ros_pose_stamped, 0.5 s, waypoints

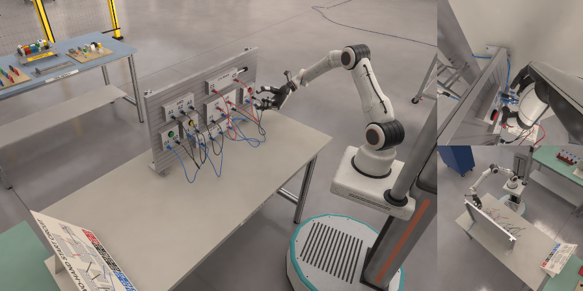R 726 -199 185, 70 70 12, 4 12 -99, 37, tips 21 26 166, 22 107 167, 9 62 105, -14 58 94, -30 56 84. Base. Camera 130 1257 1093, 39 -68 -63, -86 -51 1
pose: {position: {x: 0.7264, y: -0.1994, z: 0.1853}, orientation: {x: -0.607, y: 0.271, z: -0.265, w: 0.699}}
gripper: {position: 0.0374}
thumb: {thumb_x: 0.0211, thumb_y: 0.0257, thumb_z: 0.1660}
index: {index_x: 0.0215, index_y: 0.1069, index_z: 0.1673}
middle: {middle_x: 0.0092, middle_y: 0.0620, middle_z: 0.1055}
ring: {ring_x: -0.0140, ring_y: 0.0575, ring_z: 0.0938}
little: {little_x: -0.0301, little_y: 0.0555, little_z: 0.0842}
base: {forward: 0.0000, left: 0.0000, turn_left: 0.000}

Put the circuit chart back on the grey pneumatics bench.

pose: {position: {x: 0.6669, y: -0.2230, z: 0.2054}, orientation: {x: -0.659, y: 0.157, z: -0.283, w: 0.679}}
gripper: {position: 0.0375}
thumb: {thumb_x: 0.0211, thumb_y: 0.0256, thumb_z: 0.1660}
index: {index_x: 0.0216, index_y: 0.1067, index_z: 0.1666}
middle: {middle_x: 0.0092, middle_y: 0.0620, middle_z: 0.1056}
ring: {ring_x: -0.0140, ring_y: 0.0575, ring_z: 0.0935}
little: {little_x: -0.0300, little_y: 0.0557, little_z: 0.0839}
base: {forward: 0.0001, left: -0.0001, turn_left: 0.000}
